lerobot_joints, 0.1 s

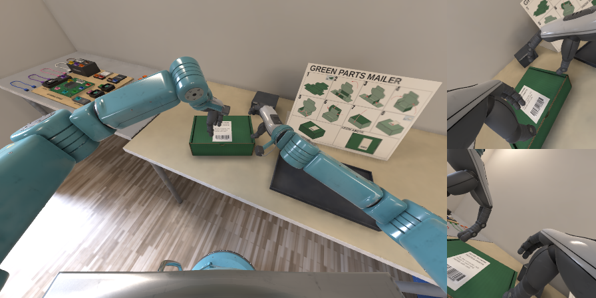R joints 40 38 -49 117 -9 -47 75, 580 -107 946, 59 37 -72, 78 -1 63, 71, tips 10 -7 122, 21 79 125, 4 79 125. L joints 83 21 -71 98 52 -86 52, 537 31 954, -11 3 -99, -94 32 11, 46, tips 15 -17 124, 21 -78 125, 5 -79 125. Torso joints 270. Base. Head 0 52. Camera 158 -1 1318, 62 0 -79, 0 -100 0
{"right_j1.pos": 40.1, "right_j2.pos": 38.1, "right_j3.pos": -49.1, "right_j4.pos": 117.5, "right_j5.pos": -9.1, "right_j6.pos": -47.4, "right_j7.pos": 74.7, "right_grip.pos": 74, "right_thumb_x.pos": 9.7, "right_thumb_y.pos": -6.7, "right_thumb_z.pos": 122.5, "right_index_x.pos": 21.1, "right_index_y.pos": 79.1, "right_index_z.pos": 125.3, "right_middle_x.pos": 4.2, "right_middle_y.pos": 79.3, "right_middle_z.pos": 125.3, "left_j1.pos": 82.8, "left_j2.pos": 21.1, "left_j3.pos": -71.0, "left_j4.pos": 98.3, "left_j5.pos": 52.1, "left_j6.pos": -85.8, "left_j7.pos": 51.9, "left_grip.pos": 48, "left_thumb_x.pos": 15.0, "left_thumb_y.pos": -17.4, "left_thumb_z.pos": 124.2, "left_index_x.pos": 21.1, "left_index_y.pos": -77.6, "left_index_z.pos": 125.2, "left_middle_x.pos": 4.7, "left_middle_y.pos": -79.0, "left_middle_z.pos": 125.3, "t1.pos": 270.2, "forward.pos": 0.0, "left.pos": 0.0, "turn_left.pos": 0.0, "pan.pos": 0.1, "tilt.pos": 51.8}

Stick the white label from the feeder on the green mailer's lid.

{"right_j1.pos": 43.5, "right_j2.pos": 50.4, "right_j3.pos": -47.7, "right_j4.pos": 119.9, "right_j5.pos": 4.5, "right_j6.pos": -44.1, "right_j7.pos": 74.9, "right_grip.pos": 62, "right_thumb_x.pos": 14.9, "right_thumb_y.pos": 9.2, "right_thumb_z.pos": 124.5, "right_index_x.pos": 21.0, "right_index_y.pos": 82.8, "right_index_z.pos": 125.2, "right_middle_x.pos": 4.2, "right_middle_y.pos": 82.5, "right_middle_z.pos": 125.1, "left_j1.pos": 81.6, "left_j2.pos": 34.6, "left_j3.pos": -66.9, "left_j4.pos": 108.9, "left_j5.pos": 52.6, "left_j6.pos": -80.2, "left_j7.pos": 46.8, "left_grip.pos": 59, "left_thumb_x.pos": 15.0, "left_thumb_y.pos": -10.9, "left_thumb_z.pos": 124.2, "left_index_x.pos": 20.7, "left_index_y.pos": -82.9, "left_index_z.pos": 125.5, "left_middle_x.pos": 4.1, "left_middle_y.pos": -82.5, "left_middle_z.pos": 125.4, "t1.pos": 270.1, "forward.pos": 0.0, "left.pos": 0.3, "turn_left.pos": 0.0, "pan.pos": 0.1, "tilt.pos": 51.8}
